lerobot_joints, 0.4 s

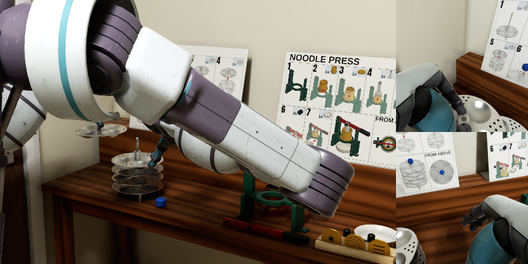R joints 47 48 -58 128 11 -83 119, 619 -124 164, 39 43 -81, 75 -67 0, 116, tips 22 -9 153, 34 128 154, 9 128 155. L joints 34 20 -18 122 8 -94 73, 686 143 242, 32 -42 -85, -79 -61 0, 5, tips 22 -40 152, 24 -76 154, 9 -56 79. Torso joints 557. Base. Camera -841 -628 625, 93 28 -24, 29 -96 1
{"right_j1.pos": 46.9, "right_j2.pos": 48.0, "right_j3.pos": -57.6, "right_j4.pos": 128.0, "right_j5.pos": 11.3, "right_j6.pos": -83.1, "right_j7.pos": 119.2, "right_grip.pos": 98, "right_thumb_x.pos": 21.8, "right_thumb_y.pos": -9.3, "right_thumb_z.pos": 152.5, "right_index_x.pos": 33.8, "right_index_y.pos": 127.7, "right_index_z.pos": 154.2, "right_middle_x.pos": 8.8, "right_middle_y.pos": 127.5, "right_middle_z.pos": 154.6, "left_j1.pos": 34.1, "left_j2.pos": 19.8, "left_j3.pos": -18.3, "left_j4.pos": 121.7, "left_j5.pos": 8.4, "left_j6.pos": -94.4, "left_j7.pos": 73.3, "left_grip.pos": 4, "left_thumb_x.pos": 21.6, "left_thumb_y.pos": -40.3, "left_thumb_z.pos": 152.1, "left_index_x.pos": 24.5, "left_index_y.pos": -76.0, "left_index_z.pos": 154.1, "left_middle_x.pos": 8.7, "left_middle_y.pos": -55.9, "left_middle_z.pos": 79.0, "t1.pos": 556.8, "forward.pos": 0.0, "left.pos": 0.0, "turn_left.pos": 0.0}

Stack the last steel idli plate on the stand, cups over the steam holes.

{"right_j1.pos": 46.8, "right_j2.pos": 48.0, "right_j3.pos": -57.7, "right_j4.pos": 127.9, "right_j5.pos": 11.3, "right_j6.pos": -83.1, "right_j7.pos": 119.2, "right_grip.pos": 70, "right_thumb_x.pos": 21.0, "right_thumb_y.pos": 9.8, "right_thumb_z.pos": 153.7, "right_index_x.pos": 33.5, "right_index_y.pos": 111.6, "right_index_z.pos": 155.1, "right_middle_x.pos": 8.7, "right_middle_y.pos": 110.5, "right_middle_z.pos": 154.6, "left_j1.pos": 39.4, "left_j2.pos": 12.6, "left_j3.pos": -26.4, "left_j4.pos": 114.7, "left_j5.pos": -1.0, "left_j6.pos": -96.1, "left_j7.pos": 78.8, "left_grip.pos": 0, "left_thumb_x.pos": 24.6, "left_thumb_y.pos": -49.3, "left_thumb_z.pos": 150.1, "left_index_x.pos": 25.6, "left_index_y.pos": -67.6, "left_index_z.pos": 151.7, "left_middle_x.pos": 8.8, "left_middle_y.pos": -55.1, "left_middle_z.pos": 79.6, "t1.pos": 557.3, "forward.pos": 0.1, "left.pos": 0.1, "turn_left.pos": 0.0}
